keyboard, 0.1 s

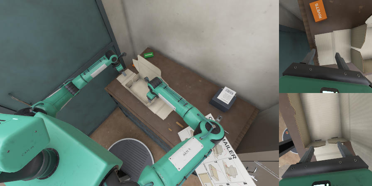R -18 900 418, -7 99 8, 70 0 71, 82. L -270 923 684, 17 99 4, 46 -4 -89, 70. Base. Camera 1004, -12 88 45, 99 14 0

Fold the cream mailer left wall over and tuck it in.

R> z2 L> a3 r1 w3 k2 q6 j3
